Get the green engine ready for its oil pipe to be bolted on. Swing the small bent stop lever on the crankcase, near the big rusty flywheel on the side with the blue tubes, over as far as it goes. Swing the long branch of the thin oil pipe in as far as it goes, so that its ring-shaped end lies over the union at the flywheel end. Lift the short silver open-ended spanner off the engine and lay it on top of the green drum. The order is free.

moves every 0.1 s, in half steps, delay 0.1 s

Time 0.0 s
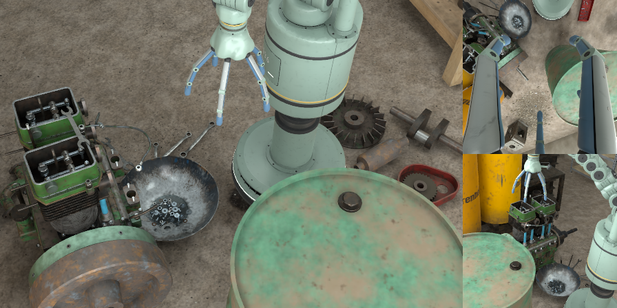C552 R514780514500600500538500407182t500400692i595469692m559581692r441581692l405469692e536707560

hold
Ri504499499l496499499
Ri515495493l485495493
Ri527491486l473491486
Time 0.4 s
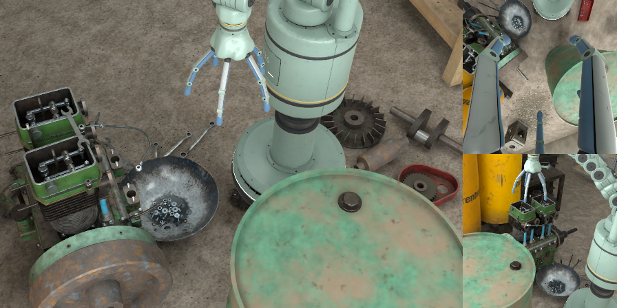C552 R514780514500600500537500407182t500400692i596469691m559581692r441581692l404469691e536707560

Ri530490483l470490483
Ri525492483l475492483
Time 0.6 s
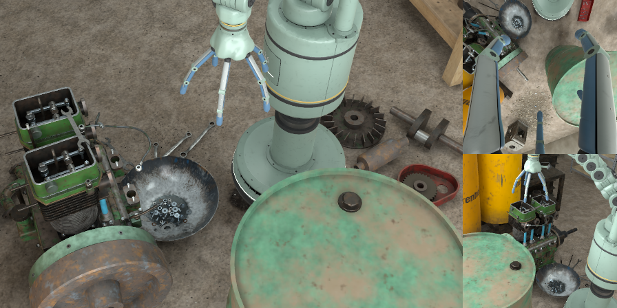C552 R514780514500600500537500407182t500400691i612464684m559581692r441581692l388464684e536707560

Ri515495488l485495488
Ri506498494l494498494
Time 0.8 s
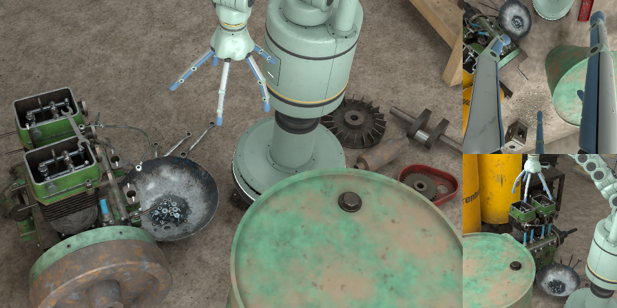C552 R514780514500600500537500407182t500400691i632457671m559581692r441581692l368457671e536707560

hold
hold
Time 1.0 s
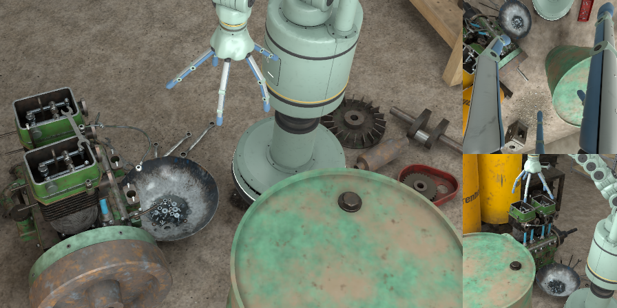C552 R514780514500600500537500407182t500400692i636456667m559581692r441581692l364456667e536707560

R500506500
R500520500e500518500
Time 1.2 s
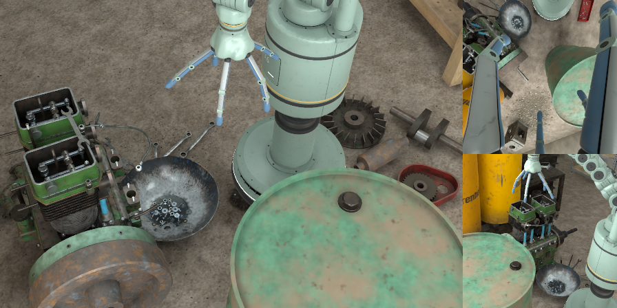C552 R514780514500600500537500407182t500400691i638455666m559581692r441581692l362455666e536707560

R500534500e500536500
R500546500e500544500
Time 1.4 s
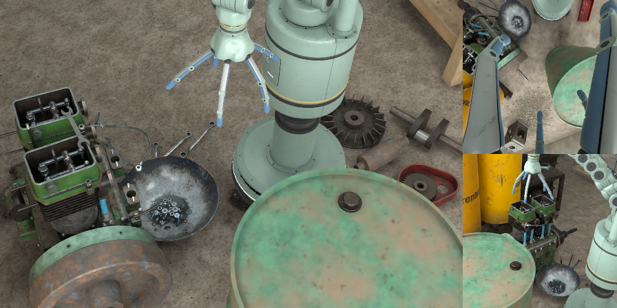C552 R514782514500600500537500407182t500400691i638455666m559581692r441581692l362455666e536708560

R500552500e502542501
R500548500e502542501
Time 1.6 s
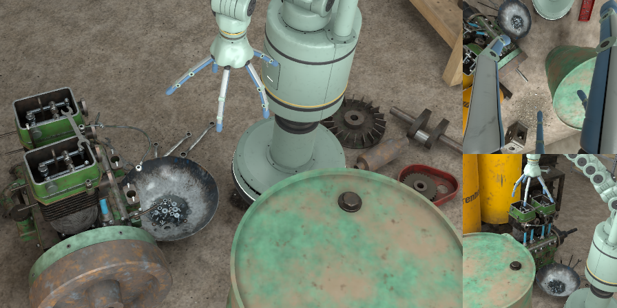C552 R514787514500600500537500407182t500400691i638455665m559581692r441581692l362455665e536713560

R499538498e500542500
R498528499e498542499
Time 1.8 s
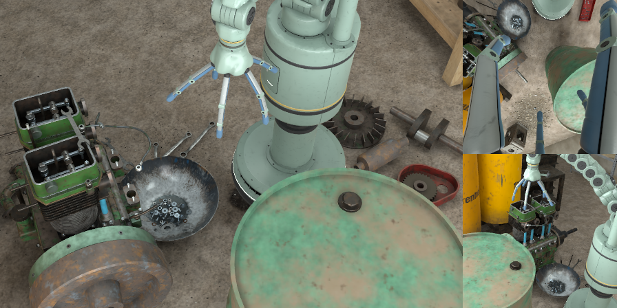C552 R515793514500600500537500407182t500400691i638455665m559581692r441581692l362455666e536718560

R498516499e498528499
R500504500
